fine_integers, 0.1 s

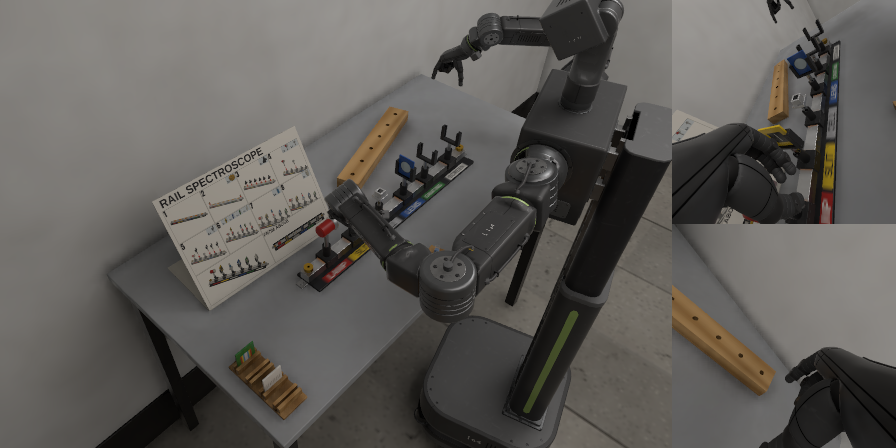R 442 -391 211, 0 1 -100, 100 0 0, 52, tips 13 -4 105, 12 83 105, 6 36 62, -8 34 55, -18 33 50. L 420 283 176, -2 -2 -100, -45 90 -1, 18, tips 13 -24 104, 20 -54 105, 5 -55 105, -8 -34 56, -18 -33 50. Base. Camera 15 1116 1113, 34 -62 -71, -88 -47 -1
44168,-39075,21079,-22146,-22243,-91,5164,1252,-439,10451,1234,8327,10521,557,3642,6188,-839,3357,5534,-1779,3270,5009,42037,28289,17597,7149,-30389,194,1757,1281,-2406,10436,1961,-5392,10504,488,-5452,10505,-790,-3419,5566,-1796,-3294,4966,0,0,0

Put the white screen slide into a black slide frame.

44156,-39058,21095,-22156,-22248,-72,5197,1249,-471,10449,1239,8322,10524,559,3677,6141,-842,3364,5531,-1756,3262,5015,42127,35459,15929,9670,-29738,48,1782,1277,-2396,10438,1965,-5398,10502,486,-5431,10560,-791,-3423,5577,-1780,-3294,4970,-4,13,4
